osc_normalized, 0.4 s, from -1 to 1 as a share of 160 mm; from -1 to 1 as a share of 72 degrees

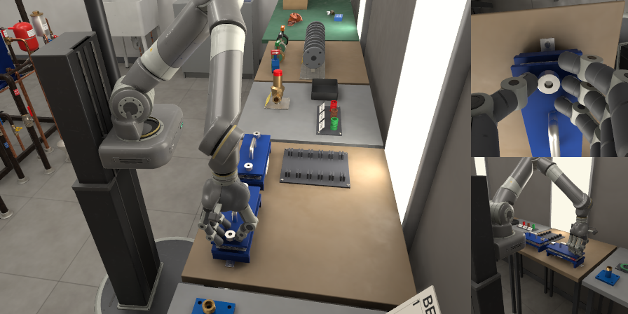R 368 -305 945, 0 -1 -100, -97 23 0, 28, tips 0 -26 176, 30 18 176, 0 25 179, -30 18 177. Base. Camera 483 -961 1647, -11 81 -58, 99 9 -5

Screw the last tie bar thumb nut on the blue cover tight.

[0.001, -0.004, 0.021, 0.000, 0.007, 0.647, 0.56, 0.000, -0.009, -0.002, 0.000, 0.022, 0.003, 0.000, 0.007, -0.003, 0.000, 0.018, 0.003, 0.000, 0.000, 0.000]
